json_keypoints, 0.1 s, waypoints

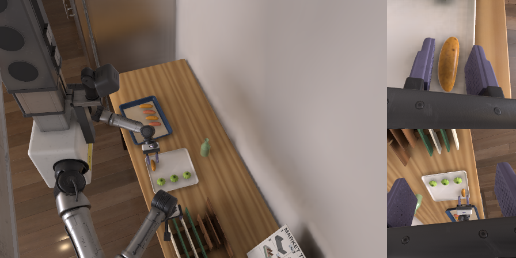R 395 -346 1278, 5 7 -100, -99 -14 -6, 94. L 357 144 913, 9 -80 -60, -99 -11 1, 38. Base. Camera 361 -870 2579, 12 59 -80, 99 -14 5
{"right": {"points": [389.2, -354.5, 1397.6, 451.4, -338.1, 1281.3, 338.8, -354.6, 1274.6]}, "left": {"points": [346.6, 240.0, 985.3, 328.1, 141.2, 913.6, 386.0, 147.8, 913.3]}, "base": [0.0, 0.0, 0.000]}

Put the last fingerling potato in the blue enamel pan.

{"right": {"points": [389.4, -354.7, 1398.3, 451.7, -338.3, 1282.1, 339.1, -354.8, 1275.4]}, "left": {"points": [348.1, 229.8, 962.3, 335.1, 131.8, 890.3, 382.0, 137.2, 890.0]}, "base": [0.0, 0.2, 0.000]}
